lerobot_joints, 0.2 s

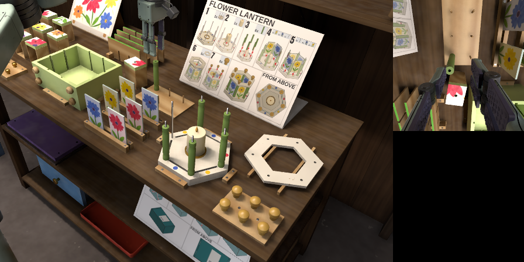R joints -19 102 86 68 80 99 63, 821 -168 184, -1 0 -100, -92 40 1, 36. Torso joints 618. Camera -140 -526 701, 75 17 -64, 25 -97 4
{"j1.pos": -19.3, "j2.pos": 101.7, "j3.pos": 85.6, "j4.pos": 68.3, "j5.pos": 80.0, "j6.pos": 98.5, "j7.pos": 63.3, "grip.pos": 30, "t1.pos": 618.3}

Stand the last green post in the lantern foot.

{"j1.pos": -18.3, "j2.pos": 100.1, "j3.pos": 87.2, "j4.pos": 64.4, "j5.pos": 82.0, "j6.pos": 96.8, "j7.pos": 66.7, "grip.pos": 30, "t1.pos": 618.2}
